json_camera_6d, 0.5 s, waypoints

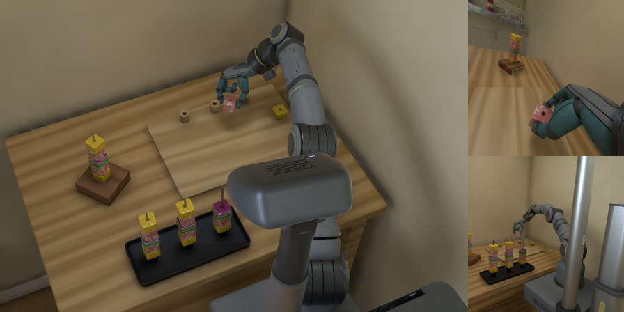R -9 -133 1673, -14 84 52, -94 -27 19, 16, tips 13 19 104, 13 59 105, 6 37 56. Base. Camera 1368, 2 -62 -79
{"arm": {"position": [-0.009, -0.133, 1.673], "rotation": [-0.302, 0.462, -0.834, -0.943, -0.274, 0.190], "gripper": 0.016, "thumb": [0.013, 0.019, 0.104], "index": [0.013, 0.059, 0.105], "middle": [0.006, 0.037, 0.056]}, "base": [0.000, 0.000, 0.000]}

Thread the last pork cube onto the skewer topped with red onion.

{"arm": {"position": [-0.017, -0.063, 1.522], "rotation": [0.290, 0.469, -0.834, -0.953, 0.225, -0.205], "gripper": 0.001, "thumb": [0.014, 0.026, 0.103], "index": [0.014, 0.051, 0.104], "middle": [0.006, 0.038, 0.053]}, "base": [0.000, 0.000, 0.000]}
